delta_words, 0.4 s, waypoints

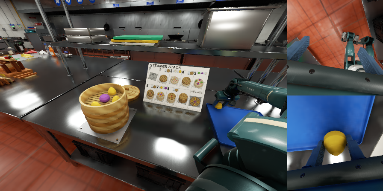R 533 451 542, 5 96 27, -99 0 16, 48. L -523 75 -11, 0 100 0, 85 0 53, 110. Base. Head -32 34. Camera 1283, 0 56 83, 100 0 0

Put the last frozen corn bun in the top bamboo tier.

R left 38 up 58 near 16 ccw 6 close 10 L right 0 B500500500
